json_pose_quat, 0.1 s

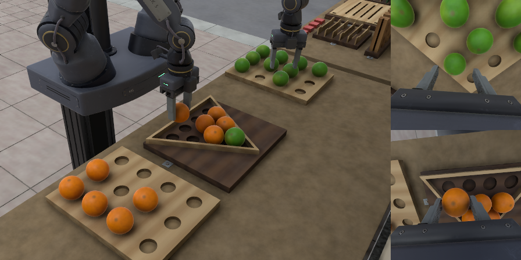R 377 -90 105, 0 -1 -100, -1 100 -1, 56. L 459 384 96, 0 0 -100, 76 65 0, 70. Base. Camera 952 -806 701, -48 66 -58, 79 61 3
{"right": {"position": [0.377, -0.090, 0.105], "rotation": [0.001, -0.005, 1.000, -0.003], "gripper": 0.056}, "left": {"position": [0.459, 0.384, 0.096], "rotation": [0.000, -0.417, -0.909, -0.001], "gripper": 0.070}, "base": [0.000, 0.000, 0.000]}

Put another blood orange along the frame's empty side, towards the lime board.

{"right": {"position": [0.370, -0.032, 0.102], "rotation": [0.002, -0.005, 1.000, 0.000], "gripper": 0.053}, "left": {"position": [0.459, 0.383, 0.096]}}
